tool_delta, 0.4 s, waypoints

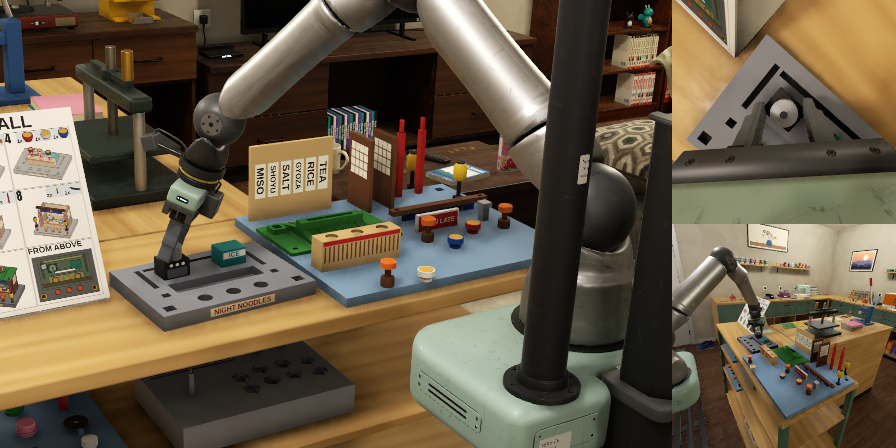R -231 632 1562, -34 94 6, 18 0 98, 42. Base. Camera 701, 1 35 94, 100 -4 0

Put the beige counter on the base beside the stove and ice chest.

R506500482 B500500500
